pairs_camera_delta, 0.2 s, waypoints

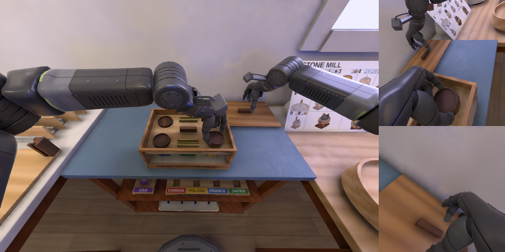R 285 -110 608, 0 69 72, 1 -72 69, 74, tips 15 -6 125, 20 100 126, 4 66 118, -10 40 66, -21 39 59. L 84 30 402, 18 81 56, -72 50 -48, 34, tips 15 -13 124, 15 -77 125, 7 -45 63, -10 -42 56, -22 -42 51. Base. Head 0 32. Camera 429, 0 -69 -72

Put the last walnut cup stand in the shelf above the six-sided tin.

R: position x=+0 y=+0 z=+0 rotation rx=+0.1 ry=-0.3 rz=-0.5 grip=+22 thumb thumb_x=+0 thumb_y=-6 thumb_z=-1 index index_x=+3 index_y=+6 index_z=-1 middle middle_x=+2 middle_y=+41 middle_z=+7 ring ring_x=+0 ring_y=+0 ring_z=-1 little little_x=+0 little_y=+0 little_z=+0 | L: position x=+0 y=+0 z=+0 rotation rx=+0.1 ry=-0.5 rz=-0.2 grip=-15 thumb thumb_x=+1 thumb_y=-15 thumb_z=-2 index index_x=+2 index_y=+15 index_z=-2 middle middle_x=+0 middle_y=+0 middle_z=+0 ring ring_x=+1 ring_y=+0 ring_z=+0 little little_x=+1 little_y=+1 little_z=+1 | base forward=+0 left=+0 turn_left=+0.0 | head pan=-0.1 tilt=-0.1
